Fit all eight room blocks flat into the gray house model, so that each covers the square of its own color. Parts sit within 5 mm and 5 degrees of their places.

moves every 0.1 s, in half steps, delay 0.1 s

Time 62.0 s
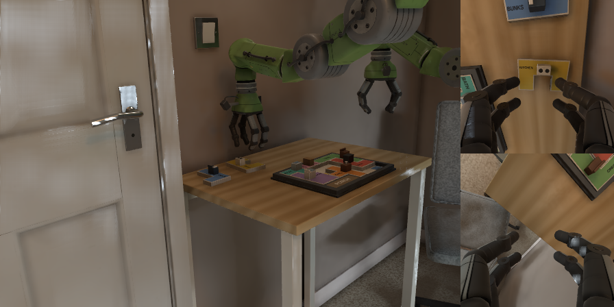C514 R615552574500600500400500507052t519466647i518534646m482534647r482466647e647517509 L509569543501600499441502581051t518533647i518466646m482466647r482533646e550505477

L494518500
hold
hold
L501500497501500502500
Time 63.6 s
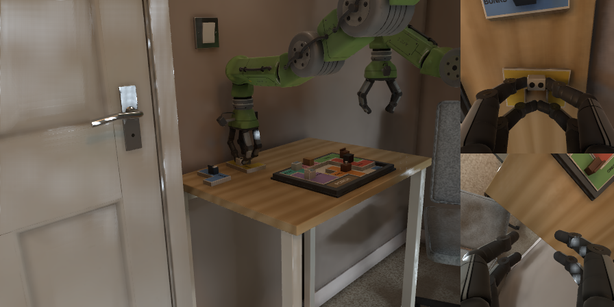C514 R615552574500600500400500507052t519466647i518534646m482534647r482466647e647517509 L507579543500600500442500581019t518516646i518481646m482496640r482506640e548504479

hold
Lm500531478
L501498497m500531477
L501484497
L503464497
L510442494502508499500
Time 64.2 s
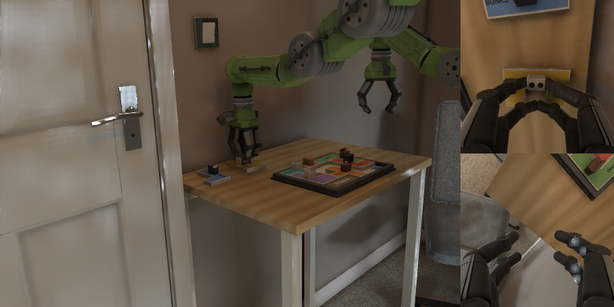C514 R615552574500600500400500507052t519466647i518534646m482534647r482466647e647517509 L507578543500600499442500581019t518516646i518481646m482496641r482505641e548504479

L525434488500518500500
L552446479500536500500
L577466471500554500500
L591486463498564501500
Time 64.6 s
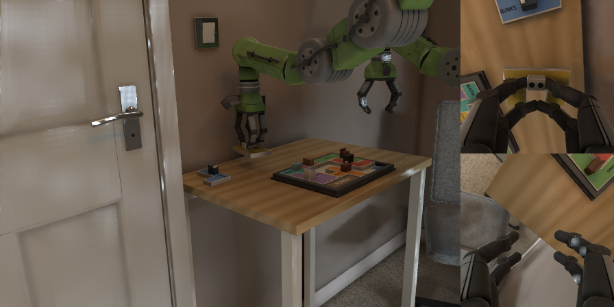C514 R615552574500600500400500507052t519466647i518534646m482534647r482466647e647517509 L514567541500600500457500590019t518515646i518481646m482496641r482505641e552508475

L593494462498566501500
L593500462499566498500
L591500463499568498500
L591500463497568499500
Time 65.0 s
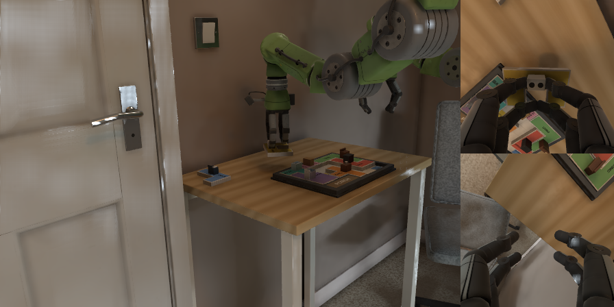C514 R615552574500600500400500508052t519466647i518534646m482534647r482466647e647517509 L533566533500600501502499600019t518515646i518481646m482496641r482505641e563515465

L592500465497568499500
L593500464499566498500
L589500464499564498500
L580500468499556498500
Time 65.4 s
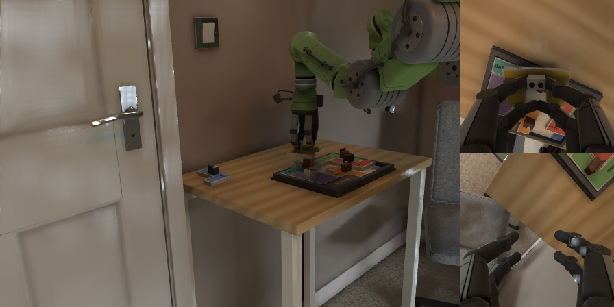C514 R615552574500600500400500507052t519466647i518534646m482534647r482466647e646517509 L552566526500600500547500588019t518515646i518481646m482496641r482505641e573519455

L565502474500548500500
L546506481500534500500t500466480i500549466
L529508486499522498500
L514506492499512498500
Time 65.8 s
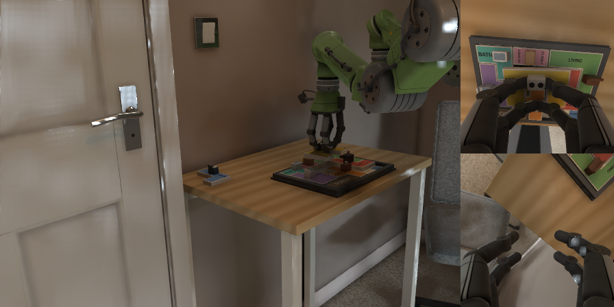C514 R615552574500600500400500507052t519466647i518534646m482534647r482466647e646517509 L564567522499600500572500570019t518516646i518481646m482496641r482505641e578520447

L505502496
hold
hold
L501510497500498500500
L501520497
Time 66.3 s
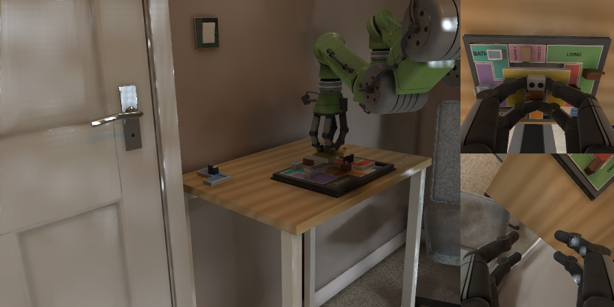C514 R615552574500600500400500507052t519466647i518534646m482534647r482466647e646517509 L565567521500600500574500567019t518516646i518481646m482496641r482505641e578520447

L501528497
L500528500
L499528498
L499524498
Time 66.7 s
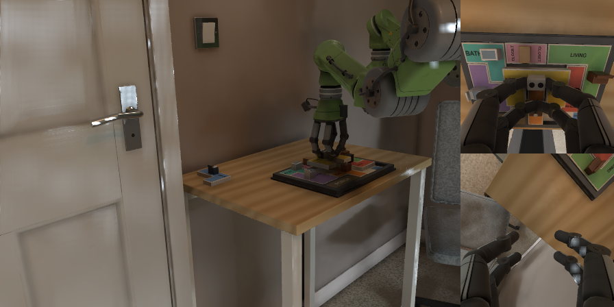C514 R615552574500600500400500507052t519466647i518534646m482534647r482466647e646517509 L565573521500600500574500568019t518516646i518481646m482496641r482505641e579522446

L499518498
L499514498
L499510498
L499508498
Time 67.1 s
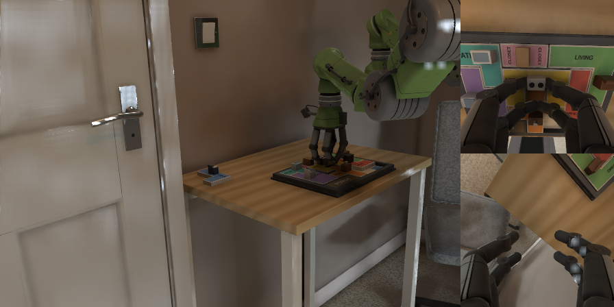C514 R615552574500600500400500507052t519466647i518534646m482534647r482466647e646517509 L565577521500600500574500568019t518516646i518481646m482496641r482505641e579524446

L499504498
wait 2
Lt500482492i500529487m500517490r500483491
L501500497t500501500i500501500m500501500r500499500
Li500499500m500499500r500501500
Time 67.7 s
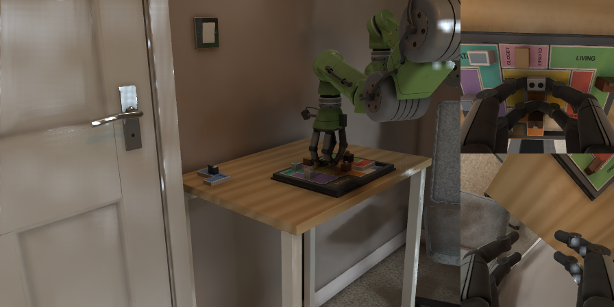C514 R615552574500600500400500507052t519466647i518534646m482534647r482466647e646517509 L565578521500600500574500568020t518516646i518481646m482496641r482506641e579524446

Lt500501500i500499500m500499500
Lt500501500i500499500m500499500r500501500
Lt500502500i500499500m500499500r500502500
L499498498t500509500i500492500m500487502r500512502
L499494498t500514500i500487500m500478504r500520504
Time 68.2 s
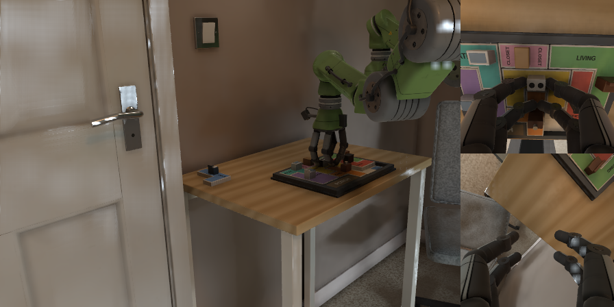C514 R615552574500600500400500507052t519466647i518534646m482534647r482466647e646517509 L565578521500600500574500568025t518519646i518478647m482493642r482508642e579524446

L499480498t500512501m500478504r500521504
L497466499500498500500t500507500i500495499m500485502r500515502
L484452498500490500500i500499500m500492501r500508501
L465446499500478500500
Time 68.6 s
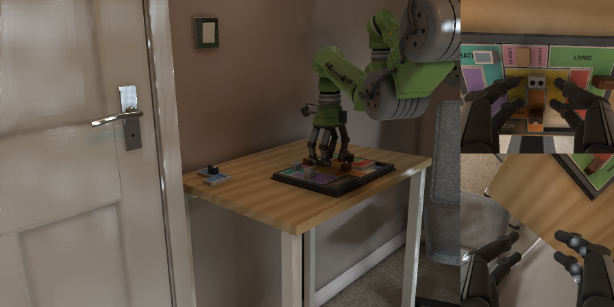C514 R615552574500600500400500507052t519466647i518534646m482534647r482466647e646517509 L565575521500600500573500568051t518533647i518466647m482471646r482530646e578523446

L435456500500462500500m500497500r500502500
L410474502500448500500
L397490501500440500500m500499500r500501500
L395496502500438500500
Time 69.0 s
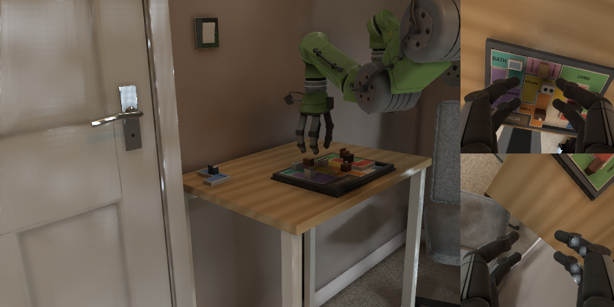C514 R615552574500600500400500507052t519466647i518534646m482534647r482466647e646517509 L553566522500600500555500584052t518534646i518466647m482466646r482533646e574520450

L397498501500438500500
L395498502501438502500
L397498501499438503500
L398498503499438503500
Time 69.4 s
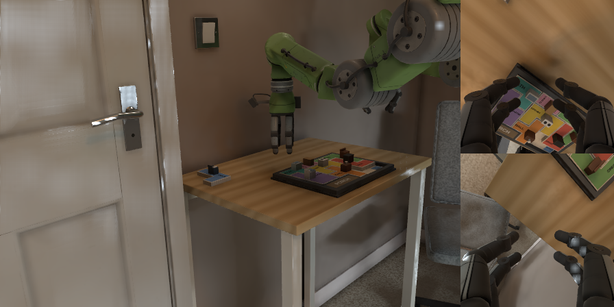C514 R615552574500600500400500507052t519466647i518534646m482534647r482466647e646517509 L531566523501600500513500599052t518534646i518466647m482466646r482534646e566518455

L398498503501438502500
L398498503501438502500
L397500501501440502500
L399504502501440502500
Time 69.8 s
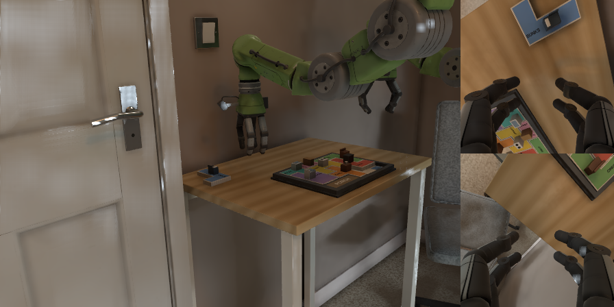C514 R615552574500600500400500507052t519466647i518534646m482534647r482466647e646517509 L509566524501600499469501595052t518534646i518466647m482466646r482534646e554514462

L412510501501448502500
L429516501501458502500
L457522500501474502500
L478524500503486501500
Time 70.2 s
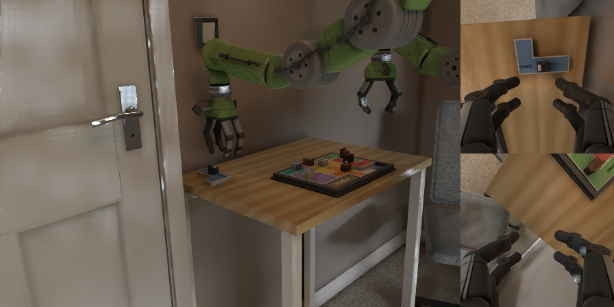C514 R615552574500600500400500507052t519466647i518534646m482534647r482466647e647517509 L491568524501600499436501577052t518534646i518466647m482466646r482534646e542508467

L496516500
L499506498501498502500
hold
hold
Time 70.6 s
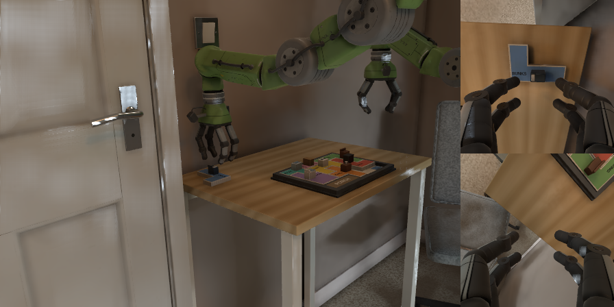C514 R615552574500600500400500507052t519466647i518534646m482534647r482466647e647517509 L488572525501600500431501573052t518534646i518466647m482466646r482534646e540507468

hold
hold
L504498498
hold
hold
